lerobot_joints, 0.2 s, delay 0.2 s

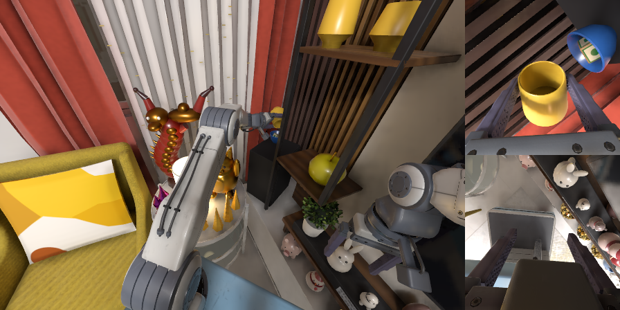R joints -10 -14 141 0 53 9, 484 -151 899, 0 0 -100, 0 -100 0, 80. L joints 7 56 63 102 37 -58, 1039 127 938, 82 -51 -28, 6 56 -83, 70. Torso joints 556. Camera 239 35 1317, 72 32 -61, 41 -91 0
{"right_j1.pos": -9.5, "right_j2.pos": -14.3, "right_j3.pos": 141.4, "right_j4.pos": 0.0, "right_j5.pos": 52.9, "right_j6.pos": 9.4, "right_grip.pos": 100, "left_j1.pos": 6.5, "left_j2.pos": 56.0, "left_j3.pos": 63.1, "left_j4.pos": 101.8, "left_j5.pos": 37.4, "left_j6.pos": -57.7, "left_grip.pos": 87, "t1.pos": 556.5}

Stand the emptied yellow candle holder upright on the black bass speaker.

{"right_j1.pos": -9.5, "right_j2.pos": -14.3, "right_j3.pos": 141.4, "right_j4.pos": 0.0, "right_j5.pos": 52.9, "right_j6.pos": 9.5, "right_grip.pos": 100, "left_j1.pos": 8.2, "left_j2.pos": 48.4, "left_j3.pos": 72.7, "left_j4.pos": 92.2, "left_j5.pos": 42.5, "left_j6.pos": -19.3, "left_grip.pos": 75, "t1.pos": 556.5}
